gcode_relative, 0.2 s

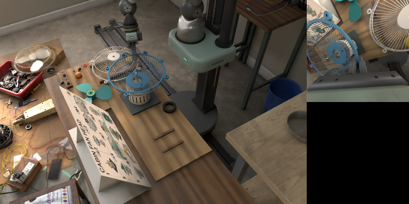R 414 99 996, 12 36 -93, -33 -86 -38, 7. Base. Camera 765 1011 1797, -28 -59 -76, -88 47 -4

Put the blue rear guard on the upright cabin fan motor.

G91 G1 X0.6 Y0.5 Z-0.7 A0.0 B0.0 C0.0 S0.3
